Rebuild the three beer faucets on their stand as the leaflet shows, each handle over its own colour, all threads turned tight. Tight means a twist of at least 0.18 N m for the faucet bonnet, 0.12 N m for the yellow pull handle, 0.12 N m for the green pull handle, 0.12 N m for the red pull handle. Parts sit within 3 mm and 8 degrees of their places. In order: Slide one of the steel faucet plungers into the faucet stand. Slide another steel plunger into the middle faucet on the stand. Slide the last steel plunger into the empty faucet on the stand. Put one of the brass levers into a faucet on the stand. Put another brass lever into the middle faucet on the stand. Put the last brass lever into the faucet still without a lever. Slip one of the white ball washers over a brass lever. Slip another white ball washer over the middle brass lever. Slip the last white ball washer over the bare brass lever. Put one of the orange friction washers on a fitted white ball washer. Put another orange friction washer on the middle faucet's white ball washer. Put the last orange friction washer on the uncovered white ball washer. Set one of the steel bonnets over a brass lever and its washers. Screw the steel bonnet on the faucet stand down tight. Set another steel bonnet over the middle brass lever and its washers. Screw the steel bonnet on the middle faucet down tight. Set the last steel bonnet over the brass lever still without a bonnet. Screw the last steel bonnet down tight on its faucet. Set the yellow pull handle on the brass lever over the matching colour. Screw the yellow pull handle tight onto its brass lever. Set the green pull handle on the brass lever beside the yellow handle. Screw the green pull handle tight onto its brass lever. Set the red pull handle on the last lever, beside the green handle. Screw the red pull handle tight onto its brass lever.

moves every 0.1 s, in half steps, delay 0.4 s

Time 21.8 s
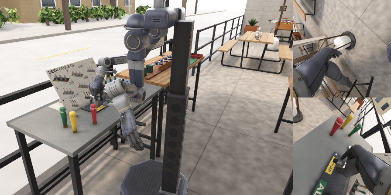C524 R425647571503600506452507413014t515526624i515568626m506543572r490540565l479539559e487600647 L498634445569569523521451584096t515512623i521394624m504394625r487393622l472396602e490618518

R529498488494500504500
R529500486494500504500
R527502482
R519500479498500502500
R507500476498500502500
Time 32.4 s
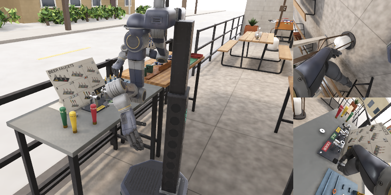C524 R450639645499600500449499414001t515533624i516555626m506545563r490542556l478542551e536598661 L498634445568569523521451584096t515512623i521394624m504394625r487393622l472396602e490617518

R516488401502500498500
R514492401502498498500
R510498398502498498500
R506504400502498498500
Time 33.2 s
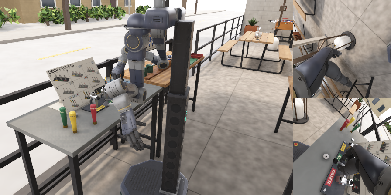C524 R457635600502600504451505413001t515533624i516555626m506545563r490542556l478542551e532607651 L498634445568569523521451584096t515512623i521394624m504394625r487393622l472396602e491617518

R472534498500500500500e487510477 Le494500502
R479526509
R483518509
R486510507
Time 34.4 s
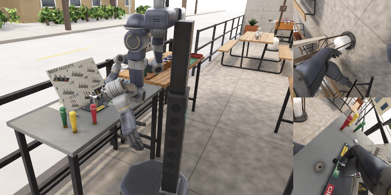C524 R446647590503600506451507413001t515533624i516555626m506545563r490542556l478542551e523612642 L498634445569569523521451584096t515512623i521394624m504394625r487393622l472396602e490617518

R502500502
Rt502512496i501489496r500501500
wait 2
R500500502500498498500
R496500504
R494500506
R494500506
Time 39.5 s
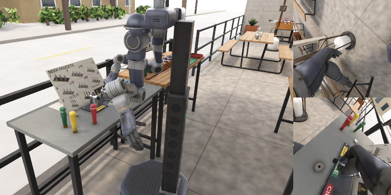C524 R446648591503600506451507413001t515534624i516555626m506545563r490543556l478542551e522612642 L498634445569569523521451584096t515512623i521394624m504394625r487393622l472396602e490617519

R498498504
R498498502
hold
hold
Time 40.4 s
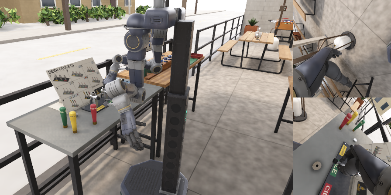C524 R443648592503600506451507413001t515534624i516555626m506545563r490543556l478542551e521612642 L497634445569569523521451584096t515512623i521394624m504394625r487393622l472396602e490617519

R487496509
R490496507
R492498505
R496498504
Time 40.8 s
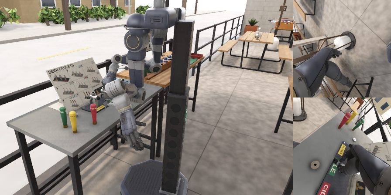C524 R441648593503600506451507413001t515534624i516555626m506545563r490543556l478542551e518611643 L497634445569569523521451584096t515512623i521394624m504394625r487393622l472396602e490617519

hold
hold
Rt501509497i501492497
Rt500503499i500497499
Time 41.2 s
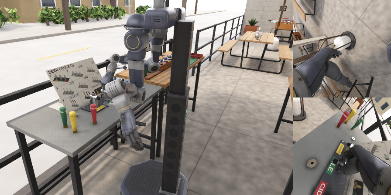C524 R439647594503600506451507413001t515534624i516555626m506545563r490543556l478542551e516611645 L497634445569569523521451584096t515512623i521394624m504394625r487393622l472396602e490617518

Rt500499500i500501500
Rt500498500i500502500
Rt500497500i500503500
Rt500496500i499504500
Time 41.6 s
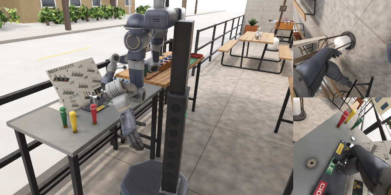C524 R439647594503600506451507413002t515534624i516556626m506545563r490543556l478542551e516611645 L498634445569569523521451584096t515512623i521394624m504394625r487393622l472396602e490617518

Rt500492500i499510499m500498503r500499502l501498502
Rt500496500m500499504r500498506l500499502
Rm500499508r500499505l500498505
Ri500502500l500500504
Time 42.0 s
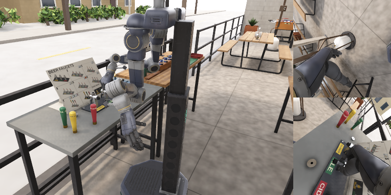C524 R439647594503600506451507413007t515530624i516559626m506545563r490543556l478542551e516611645 L498634445569569523521451584096t515512623i521394624m504394625r487393622l472396602e490617519

Rm500500503r500500502l500500502
Rm500500502r500500502l501500502
Rm500500502r500500502
Rr500500502
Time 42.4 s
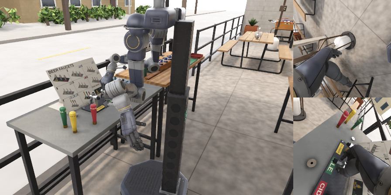C524 R439647594503600506451507413015t515526624i515568625m506543570r490541562l478540556e516611645 L498634445569569523521451584096t515512623i521394624m504394625r487393622l472396602e490617519

Rm500500502l500500502
Rr500499501
R512500497498500502500r500499501
R523500491496500504500r500499501l501499501e532512476
R527500488494500504500e538514470
R529500486494500504500e536510474
R527500484496500504500e531504484
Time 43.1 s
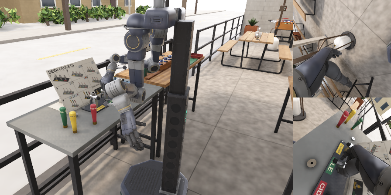C524 R439647594503600506451507413014t515526624i515568625m507543574r490541565l478540559e517611644 L498634445569569523521451584096t515512623i521394624m504394625r487393622l472396602e490617519

R521500479496500502500e523502491
R513502477
R503502476
R495500480
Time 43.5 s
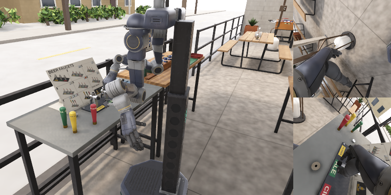C524 R444647591500600501451501413014t515526624i515568625m507543574r490540566l479539560e526613639 L498634445568569523521451584096t515512623i521394624m504394625r487393622l472396602e490618518

R493500488
R492498498
R492498503
R490498507
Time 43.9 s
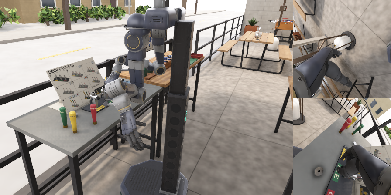C524 R446648586500600500451500413014t515526624i515568625m507543574r490540566l479539560e526614636 L498634445569569523521451584096t515512623i521394624m504394625r487393622l472396602e490618518

R487498509e488502495
R485498509e488500497
R487498509
R489498509
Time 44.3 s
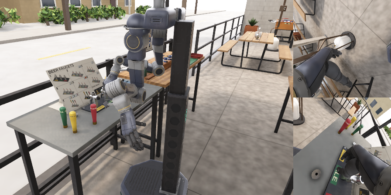C524 R444648586500600500451500413014t515526624i515568625m507543574r490540566l479539560e523615635 L498634445569569523521451584096t515512623i521394624m504394625r487393622l472396602e490618518

R490498507
R492498505
R496498504
hold
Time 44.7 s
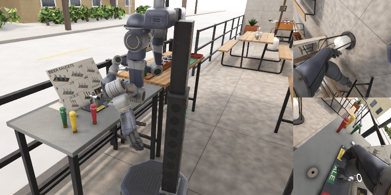C524 R440647588500600500451500413014t515526624i515568625m507543574r490540566l479539560e521614636 L497634445569569523521451584096t515512623i521394624m504394625r487393622l472396602e489617519

R500500502
hold
Rt499500500
R504496500
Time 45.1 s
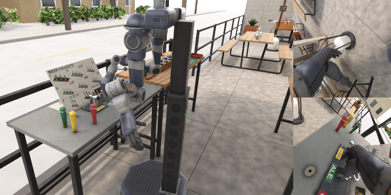C524 R439647588500600500451500413014t515526624i515568625m507543574r490540566l479539560e519614637 L498634445569569523521451584096t515512623i521394624m504394625r487393622l472396602e489617519

R510484495
R515472491
R514462505
R510458527
R508460557498500500500
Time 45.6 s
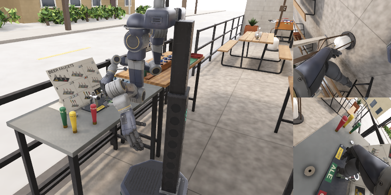C524 R439646588500600500451500413014t515526624i515568625m507543574r490540566l479539560e519614637 L497634445569569523521451584096t515512623i521394624m504394625r487393622l472396602e489617519

R509466581
R510474597498500502500
R512480601
R512486603
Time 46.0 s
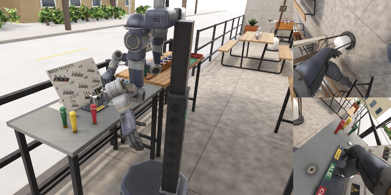C524 R441637594500600500451499413014t515526624i515568625m507543574r490540566l479539560e520613640 L498634445569569523521450584096t515512623i521394624m504394625r487393622l472396602e489617519

R509490605498500500500
R509496605498502500500e514480539
R509502605e511478541
R509506605e508478537
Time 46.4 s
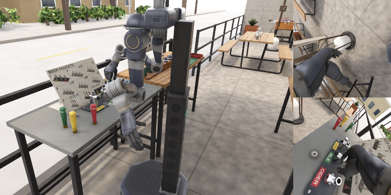C524 R443633616498600498451498413014t515526624i515568625m507543574r490540566l479539560e524610646 L498634445569569523521451584096t515512623i521394624m504394625r487393622l472396602e489617519

R509508605500500500500e506476534
R509512605498500502500e504476534
R510516603e500476534
R510518601500502500500e496474536
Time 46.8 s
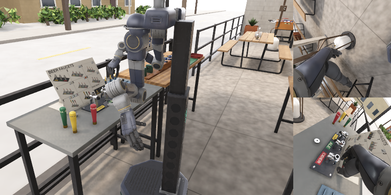C524 R444633640498600497450497413014t515526624i515568625m507543574r490540566l479539560e527606654 L498634445569569523521451584096t515512623i521394624m504394625r487393622l472396602e491618518

R510522599500502500500e490470535
R510526601e484470535 Le496500502
R510530599500500502500e478468535
R508534595
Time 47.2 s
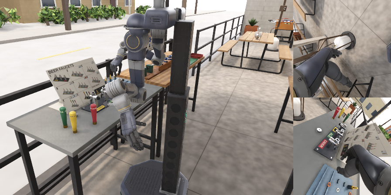C524 R446636663497600496449495414014t515526624i515568625m507543574r490540566l479539560e526600662 L498634445569569523521451584096t515512623i521394624m504394625r487393622l472396602e491618518

R508538593500502500500
R509538581500502500500
R506536566
R505530548
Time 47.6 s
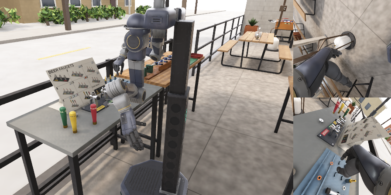C524 R448643685496600495449493414014t515526624i515568625m507543574r490540566l479539560e521593669 L498634445568569523521451584096t515512623i521394624m504394625r487393622l472396602e490618518

R504524534
R504518524500500500500
R505512516
R503506508
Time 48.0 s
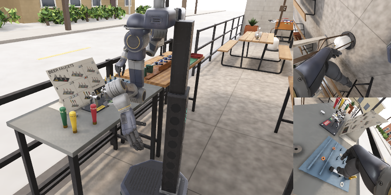C524 R449651700496600494449493414014t515526624i515568625m507543574r490540566l479539560e510585674 L498634445568569523521451584096t515512623i521394624m504394625r487393622l472396602e490618518

hold
hold
hold
hold
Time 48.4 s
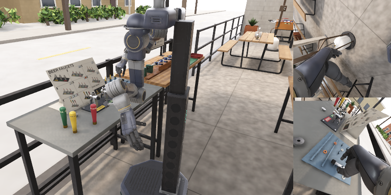C524 R449654705496600493449492414014t515526624i515568625m507543574r490540566l479539560e503581675 L498634445568569523521451584096t515512623i521394624m504394625r487393622l472396602e490618518

hold
hold
R500498496
hold
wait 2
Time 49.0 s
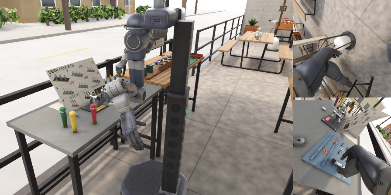C524 R449655705496600494449493414014t515526624i515568625m507543574r490540566l479539560e503581675 L498634445569569523521451584096t515512623i521394624m504394625r487393622l472396602e490618518

R497508492
R493520490502502502500
R493524492
R496522494
R498518496
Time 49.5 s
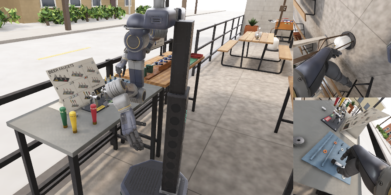C524 R449655705496600494449493414014t515526624i515568625m507543574r490540566l479539560e503581675 L498634445568569523521451584096t515512623i521394624m504394625r487393622l472396602e490618518

R502512498
R502504498
R502500498
hold
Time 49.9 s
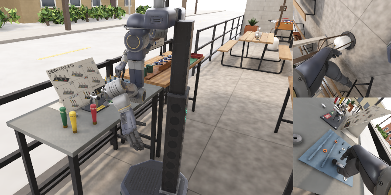C524 R447660703496600494448493415014t515526624i515568625m507543574r490540566l479539560e499581673 L498634445568569523521451584096t515512623i521394624m504394625r487393622l472396602e490618518

hold
Rt500504500i499497500
Ri500496500
Rt500504500
